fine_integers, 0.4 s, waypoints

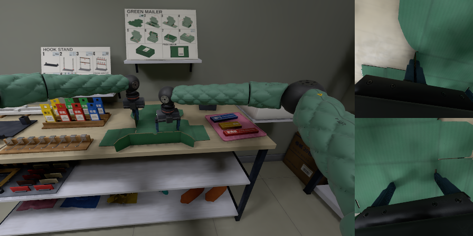R 818 -9 16, 13 3 -99, 19 -98 0, 102. L 914 173 43, 3 0 -100, 1 -100 0, 3. Base. Head -5 29. Camera 152 -7 457, 87 -7 -49, -8 -100 0
81794,-875,1612,-31062,-2941,-2102,10227,91419,17322,4323,31411,197,424,270,0,0,0,-812,4996

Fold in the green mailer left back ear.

81921,-939,-238,-31107,-2833,-2204,10241,87287,17193,6452,31392,132,-16,29,2,-2,0,-815,4992
